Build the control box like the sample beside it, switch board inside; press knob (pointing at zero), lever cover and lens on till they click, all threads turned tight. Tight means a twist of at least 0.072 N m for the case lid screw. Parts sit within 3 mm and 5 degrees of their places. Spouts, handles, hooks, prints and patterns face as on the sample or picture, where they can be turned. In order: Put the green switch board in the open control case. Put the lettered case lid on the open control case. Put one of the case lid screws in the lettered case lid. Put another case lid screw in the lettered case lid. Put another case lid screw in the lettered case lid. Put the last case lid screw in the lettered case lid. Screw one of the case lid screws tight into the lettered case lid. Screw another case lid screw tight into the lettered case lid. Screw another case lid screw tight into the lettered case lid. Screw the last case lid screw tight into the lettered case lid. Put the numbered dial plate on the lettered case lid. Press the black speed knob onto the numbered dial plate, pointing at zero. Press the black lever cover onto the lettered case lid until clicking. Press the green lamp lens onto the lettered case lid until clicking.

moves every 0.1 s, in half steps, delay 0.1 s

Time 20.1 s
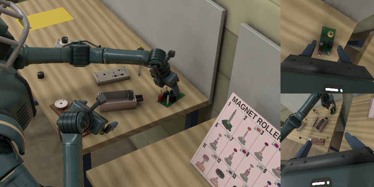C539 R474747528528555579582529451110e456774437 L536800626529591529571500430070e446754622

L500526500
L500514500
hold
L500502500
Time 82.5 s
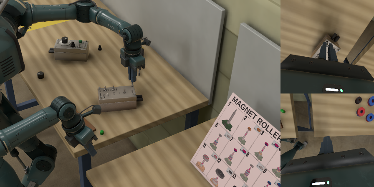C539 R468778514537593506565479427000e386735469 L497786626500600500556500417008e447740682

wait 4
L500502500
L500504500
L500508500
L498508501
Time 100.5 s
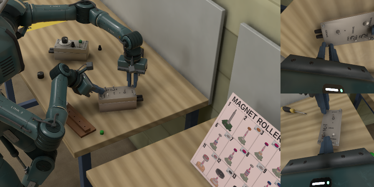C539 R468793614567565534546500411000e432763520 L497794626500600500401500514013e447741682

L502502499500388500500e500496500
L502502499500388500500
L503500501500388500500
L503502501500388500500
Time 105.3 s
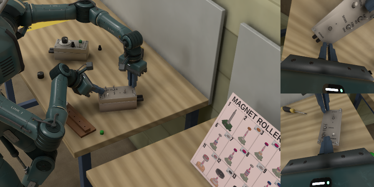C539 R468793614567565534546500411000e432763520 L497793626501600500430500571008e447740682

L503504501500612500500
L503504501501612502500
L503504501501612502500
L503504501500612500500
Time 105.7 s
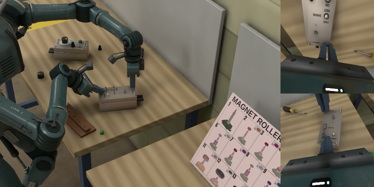C539 R468793614567565534546500411000e432763520 L497793626500600500506500600008e447739682

L503504501500604500505
L503504501500566500500
L501504502500524500500
hold
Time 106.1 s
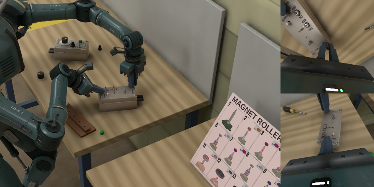C539 R468793614567565535546500411000e432763520 L497794626500600500562500579013e447739682

hold
L502500499
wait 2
L502502499500454500500
L502502499500408500500
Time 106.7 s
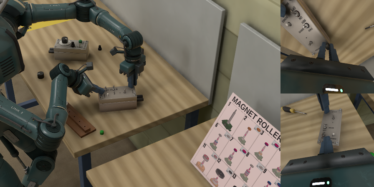C539 R468793614567565534546500411000e432763520 L497794626500600500559500581013e447739682

L500502500500390500500
L501502502500388500500
L503502501500388500500
L502500499500388500500
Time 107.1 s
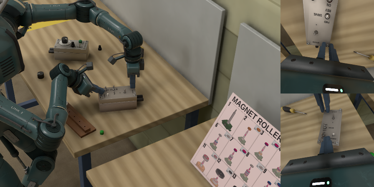C539 R468793614567565534546500411000e432763520 L497794626501600500481500598013e447739682

L502500499500388500500
L502502499500388500500
L502502499500388500500
L500500500500388500500
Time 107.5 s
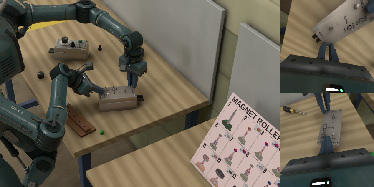C539 R468793614567565534546500411000e432763520 L497794626500600500415500553013e447740682

L501500502500388500500
L501502502499388498500
L503502501499388498500
L502502499500388500500e498500501
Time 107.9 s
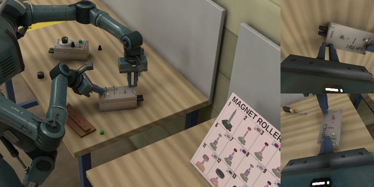C539 R468793614567565534546500411000e432763520 L497793626501600500407501463013e447741682

L502502499500388500500
L502502499500388500500
L500502500500388500500
L501502502500388500500
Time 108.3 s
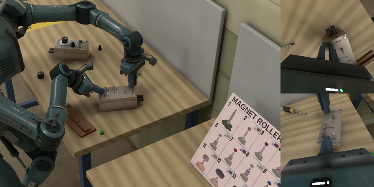C539 R468793614567565534546500411000e432763520 L497794626500600500465500406013e447742682

L503500501500388500500
L503500501500388500500
L502502499500388500500
L500502500500388500500
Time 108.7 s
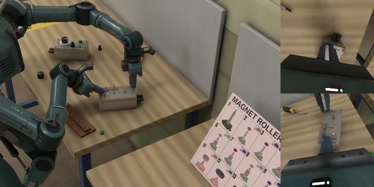C539 R468793614567565534546500411000e432763520 L498793626500600500536500407013e447743681

L502502499500388500500
L502502499500390500500
L502502499500388500500
L500500500500388500500
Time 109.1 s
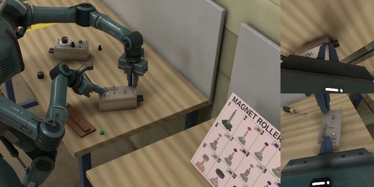C539 R468793614567565534546500411000e432763520 L498794626500600500597500474013e446744681

L500500500500388500500
L503502501500396500500
L502502499500434500500e500500500
L502502499500476500500
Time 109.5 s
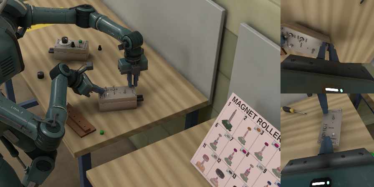C539 R468793614567565534546500411000e432763520 L497794626500600500591500541013e446745681

hold
L501502502500500500496
hold
L501502502500500500497
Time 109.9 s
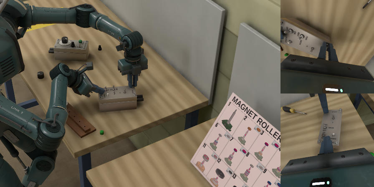C539 R468793614567565534546500411000e432763520 L497794626500600500590500543009e446745681

hold
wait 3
L503502501500546500500
L503502501500594500500
L503502501500612500500
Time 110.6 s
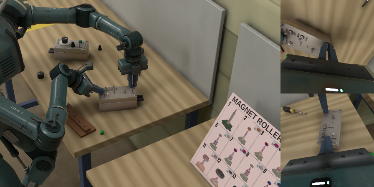C539 R468793614567565534546500411000e432763520 L497794626501600500598499522008e446745681

L503502501501612502500
L503502501501612502500
L503502501500612500500
L503502501499612498500
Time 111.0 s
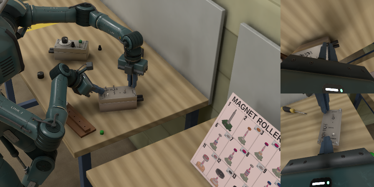C539 R468793614567565534546500411000e432763520 L497794626500600500582500442008e447743681

L503502501500612500500
L504502500500612500500
L504502500500612500500
L503502501500612500500
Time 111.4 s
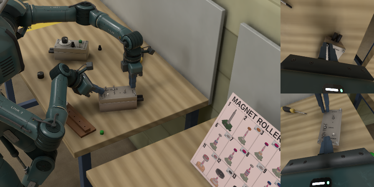C539 R468793614567565534546500411000e432763520 L497794626500600500522500403008e447742682

L503502501500612500500
L502502499500612500500
L502502499500612500500
L502502499500612500500
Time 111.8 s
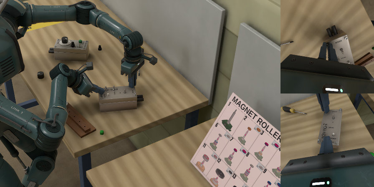C539 R468793614567565534546500411000e432763520 L497794626500600500443500418008e447741682

L502502499500612500500
L502502499500612500500
L502502499500612500500
L500502500501612502500
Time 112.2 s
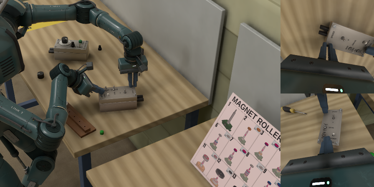C539 R468793614567565534546500411000e432763520 L498794626501600500401501486008e447741682

L500502500501612502500
L500502500501612502500
L500502500498612501500
L500502500499612503500
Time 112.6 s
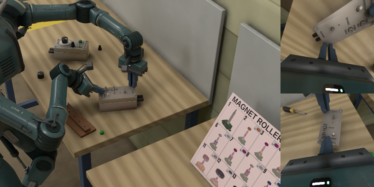C539 R468793614567565534546500411000e432763520 L498794626501600500430500572008e447740682

L500502500501612502500
L500502500500612500500
L500502500500612500500
L500502500501612502500
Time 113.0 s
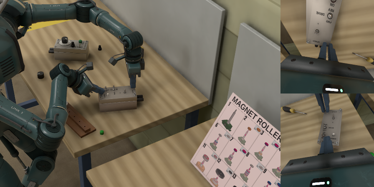C539 R468793614567565535546500411000e432763520 L498794626501600500495500600008e447739682

L500502500501606502505
L500502500501566502500
L501500502500524500500
L503500501
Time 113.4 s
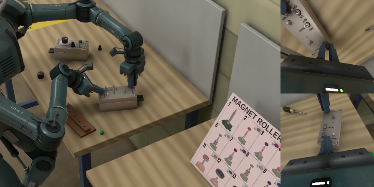C539 R468793614567565534546500411000e432763520 L497794626500600500560500580013e447739682

hold
hold
L502502499500454500500
L502502499500408500500
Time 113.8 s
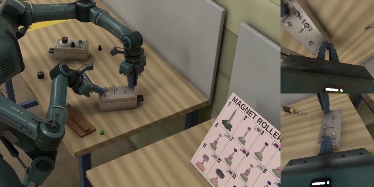C539 R468793614567565534546500411000e432763520 L497794626500600500552500586013e447739682

L501500502500388500500
L501500502500388500500
L501502502500388500500
L502502499500388500500
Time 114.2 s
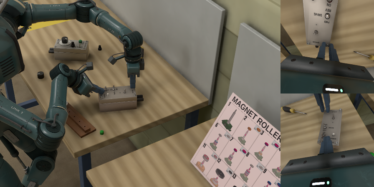C539 R468793614567565534546500411000e432763520 L497794626501600500482500598013e447739682

L502502499500388500500
L502502499500388500500
L502502499500388500500
L502500499499388498500
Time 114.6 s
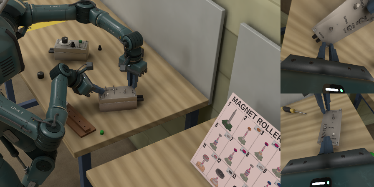C539 R468793614567565534546500411000e432763520 L497794626500600500410500543013e447740681

L501500502499388498500
L501502502500388500500e499494503
L502502499500388500500
L502500499500388500500
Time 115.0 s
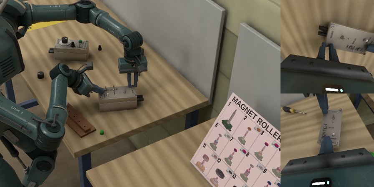C539 R468793614567565534546500411000e432763520 L497794626500600501407501463013e447740682

L502500499498388501500
L503502501500388500500
L503502501500388500500
L500502500500388500500
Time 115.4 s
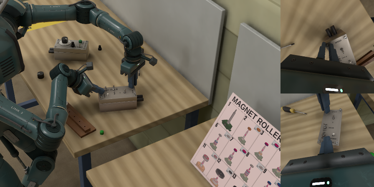C539 R468793614567565534546500411000e432763520 L498794626500600500456500410013e447741682

L501502502500388500500
L501502502500388500500
L502502499500388500500
L502502499500388500500
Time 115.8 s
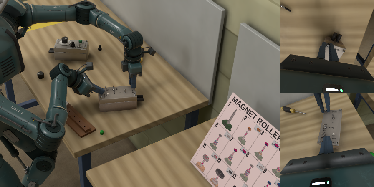C539 R468793614567565534546500411000e432763520 L497794626500600500546500411013e447742682

L502500499500388500500
L503500501500388500500
L502502499500388500500
L500502500500388500500
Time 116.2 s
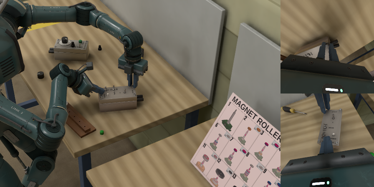C539 R468793614567565534546500411000e432763520 L498794626501600500597499474013e447743681

L500502500500388500500
L501502502500396500500
L503502501500434500500
L502500499
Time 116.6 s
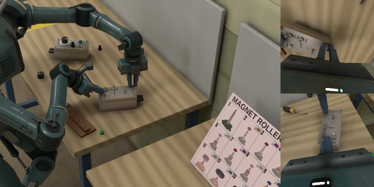C539 R468793614567565534546500411000e432763520 L497794626501600500592499539013e446744681

hold
L502500499500500500496
hold
hold
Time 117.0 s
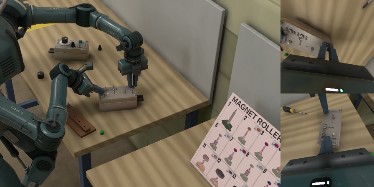C539 R468793614567565534546500411000e432763520 L498794626501600500590499543009e447744681

L503502501500500500497
hold
hold
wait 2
L503502501500546500500
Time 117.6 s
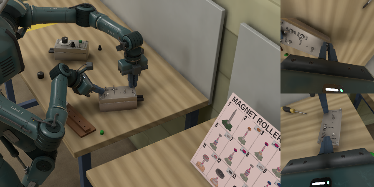C539 R468793614567565534546500411000e432763520 L498794626501600500590499543008e447744681

L503502501500592500500
L503502501500610500500
L503502501501612502500
L503502501501614502500
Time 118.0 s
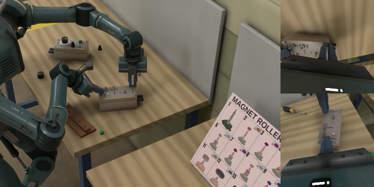C539 R468793614567565534546500411000e432763520 L497794626501600500600499491008e447744681

L503502501500612500500
L501502502500612500500
L501502502500612500500
L503502501500612500500
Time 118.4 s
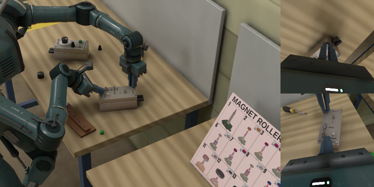C539 R468793614567565534546500411000e432763520 L497794626500600500560500420007e447742681

L503502501500612500500
L503502501500612500500
L503502501500612500500
L502502499500612500500
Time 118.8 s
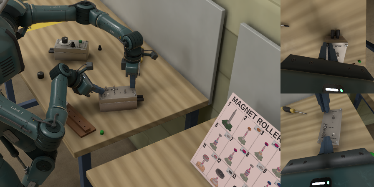C539 R468793614567565534546500411000e432763520 L497794626500600500471500404007e447741682

L502502499500612500500
L502502499500612500500
L502502499500612500500
L502502499500612500500
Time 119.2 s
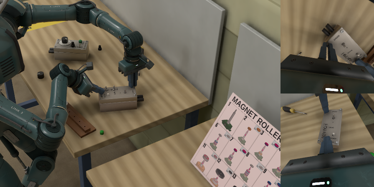C539 R468793614567565534546500411000e432763520 L498794626501600500415500447007e447741682

L500502500501612502500
L500502500501612502500
L500502500500612500500
L500502500500612500500
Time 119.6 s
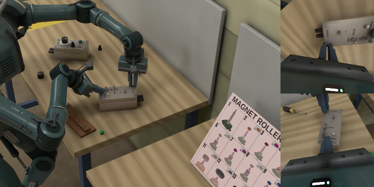C539 R468793614567565534546500411000e432763520 L498794626500600500404500527007e447740682

L500502500501612502500
L500502500501612502500
L500502500501612502500
L500502500501612502500
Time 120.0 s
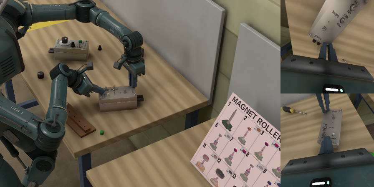C539 R468793614567565535546500411000e432763520 L498794626501600500455500589007e447739682

L500502500501612502500
L500502500501612502500
L500502500501606502506
L500502500500566500500
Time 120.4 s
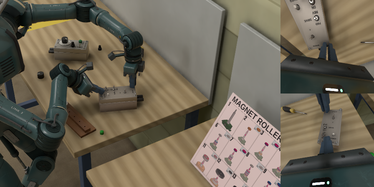C539 R468793614567565534546500411000e432763520 L498794626501600500545499589007e447739682

L500504500500524500500
L503502501
hold
hold
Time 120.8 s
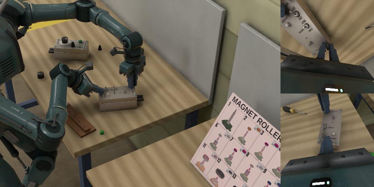C539 R468793614567565534546500411000e432763520 L497794626501600500562499578013e447739682

L503500501500454500500
L503500501500408500500
L500502500498388501500
L500502500498388501500
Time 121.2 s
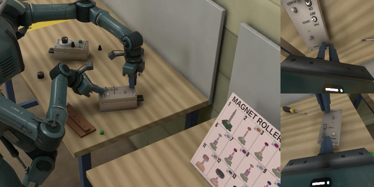C539 R468793614567565534546500411000e432763520 L498794626501600500523500597013e447739682

L501502502500388500500
L503502501500388500500
L502502499500388500500
L502502499500388500500
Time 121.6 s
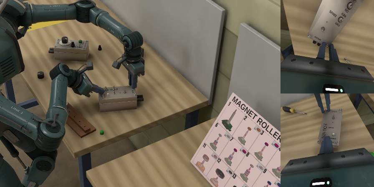C539 R468793614567565534546500411000e432763520 L498794626500600500435500576013e447740682

L502500499500388500500
L500500500500388500500
L501502502500388500500
L503502501500388500500
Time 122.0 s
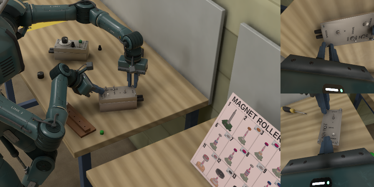C539 R468793614567565534546500411000e432763520 L497794626500600500400500503013e447741682

L503502501500388500500
L500502500500390500500
L500502500500390500500
L502500499500388500500e500496500
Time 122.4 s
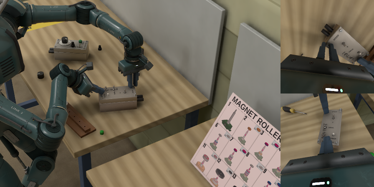C539 R468793614567565534546500411000e432763520 L498794626500600500423500436013e447741682

L502500499500388500500
L502500499500388500500
L501502502500388500500
L501502502500388500500
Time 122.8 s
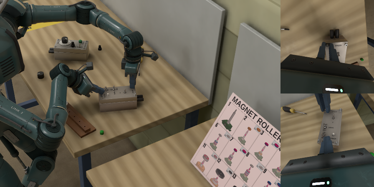C539 R468793614567565534546500411000e432763520 L498794626500600500495500400013e447741681

L502502499500388500500
L502502499500388500500
L503502501500388500500
L501502502500388500500
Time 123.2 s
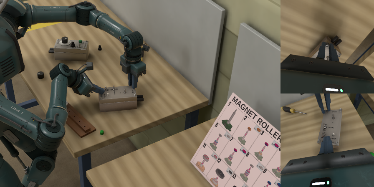C539 R468793614567565534546500411000e432763520 L498794626500600500577500437013e447743682

L500500500500388500500
L502500499500388500500
L503502501500388500500
L503502501500396500500
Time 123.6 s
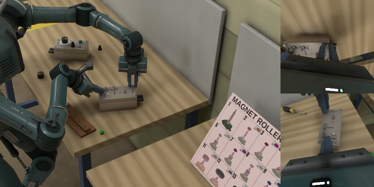C539 R468793614567565534546500411000e432763520 L498794626501600500599499515013e446744681

L502502499500434500500
L502502499500476500500
hold
L500500500500500500487
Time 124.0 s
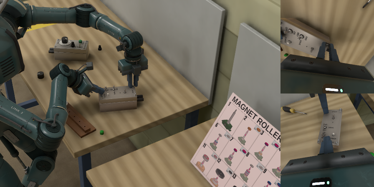C539 R468793614567565534546500411000e432763520 L498794626501600500590499543013e446745681

hold
hold
hold
hold
hold
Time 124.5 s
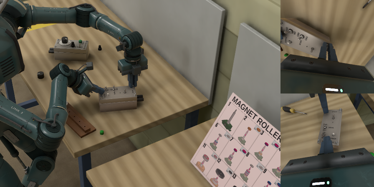C539 R468793614567565534546500411000e432763520 L498794626501600500590499543007e446745681

L503502501501546502500
L503502501501592502500
L503502501500610500500
L503502501500610500500
